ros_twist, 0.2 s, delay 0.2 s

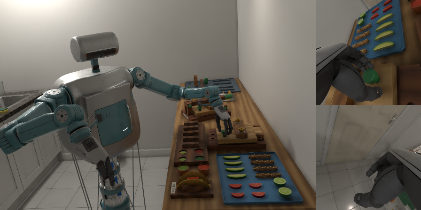R 563 -375 275, 3 16 -99, 97 -25 -1, 29, tips 15 17 124, 15 77 125, 6 43 74. L 487 428 91, 0 0 -100, -94 34 0, 40, tips 16 -19 124, 24 -75 125, 6 -75 125. Base. Camera 1216 -787 734, -67 68 -31, 73 67 -11

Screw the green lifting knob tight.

right_twist: {linear: {x: 0.000, y: 0.000, z: 0.000}, angular: {x: 0.00, y: 0.00, z: 0.00}}
right_gripper: {position: 0.028}
right_thumb: {thumb_x: 0.000, thumb_y: 0.000, thumb_z: 0.000}
right_index: {index_x: 0.000, index_y: 0.000, index_z: 0.000}
right_middle: {middle_x: 0.000, middle_y: 0.000, middle_z: 0.000}
left_twist: {linear: {x: 0.005, y: -0.003, z: -0.002}, angular: {x: 0.00, y: 0.00, z: 0.00}}
left_gripper: {position: 0.040}
left_thumb: {thumb_x: 0.000, thumb_y: 0.000, thumb_z: 0.000}
left_index: {index_x: 0.000, index_y: 0.000, index_z: 0.000}
left_middle: {middle_x: 0.000, middle_y: 0.000, middle_z: 0.000}
cmd_vel: {linear: {x: 0.000, y: 0.000}, angular: {z: 0.00}}
